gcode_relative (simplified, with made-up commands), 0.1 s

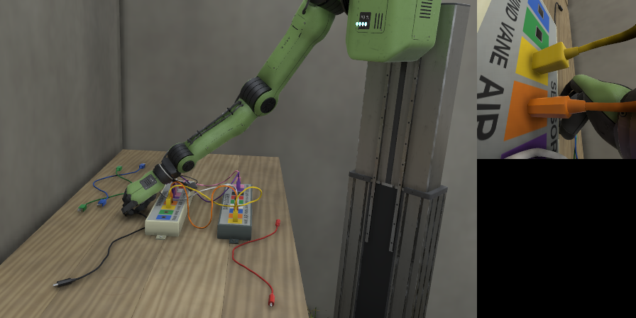R 487 -499 0, 8 -56 -83, 99 13 1, 2, tips 17 34 106, 19 58 107, 7 43 66, -10 41 58. Base. Camera 1180 641 543, -67 -69 -27, -72 69 4

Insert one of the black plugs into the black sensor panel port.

G91 G1 X0.7 Y-1.2 Z5.3 A-0.5 B-0.6 C0.8 S0.0
M100 (thumb) 0.0 1.0 -0.9
M100 (index) 0.3 -1.1 -0.9
M100 (middle) 0.0 1.0 -1.0
